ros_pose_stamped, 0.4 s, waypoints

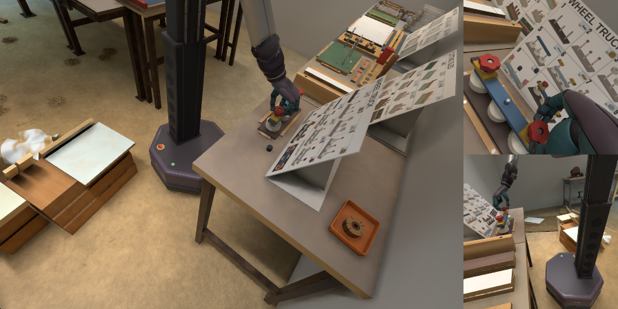R 476 37 920, -1 2 -100, 78 62 0, 31, tips 12 22 124, 24 66 125, 7 68 125, -9 41 57, -21 40 52. Base. Camera 794 -542 1412, -40 48 -78, 61 77 17
pose: {position: {x: 0.4759, y: 0.0365, z: 0.9200}, orientation: {x: -0.436, y: -0.900, z: -0.005, w: 0.009}}
gripper: {position: 0.0307}
thumb: {thumb_x: 0.0125, thumb_y: 0.0217, thumb_z: 0.1244}
index: {index_x: 0.0238, index_y: 0.0664, index_z: 0.1251}
middle: {middle_x: 0.0067, middle_y: 0.0683, middle_z: 0.1253}
ring: {ring_x: -0.0095, ring_y: 0.0407, ring_z: 0.0573}
little: {little_x: -0.0213, little_y: 0.0404, little_z: 0.0521}
base: {forward: 0.0000, left: 0.0000, turn_left: 0.000}

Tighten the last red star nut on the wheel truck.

pose: {position: {x: 0.4777, y: 0.0342, z: 0.9204}, orientation: {x: -0.828, y: -0.561, z: 0.000, w: 0.000}}
gripper: {position: 0.0165}
thumb: {thumb_x: 0.0187, thumb_y: 0.0501, thumb_z: 0.1164}
index: {index_x: 0.0221, index_y: 0.0557, index_z: 0.1218}
middle: {middle_x: 0.0060, middle_y: 0.0560, middle_z: 0.1206}
ring: {ring_x: -0.0101, ring_y: 0.0422, ring_z: 0.0558}
little: {little_x: -0.0216, little_y: 0.0421, little_z: 0.0506}
base: {forward: 0.0000, left: -0.0001, turn_left: 0.000}
